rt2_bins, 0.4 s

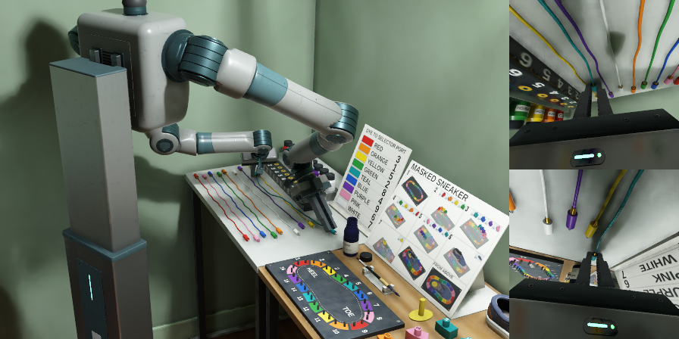R 488 -368 844, -11 -65 -75, 98 -18 1, 13. L 667 105 844, 44 50 -75, -76 65 -2, 12. Base. Camera -1036 -1377 1813, 69 61 -39, 66 -75 -1

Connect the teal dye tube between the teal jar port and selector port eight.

0 129 151 160 157 93 94 255 122 125 158 79 94 155 255 128 128 128
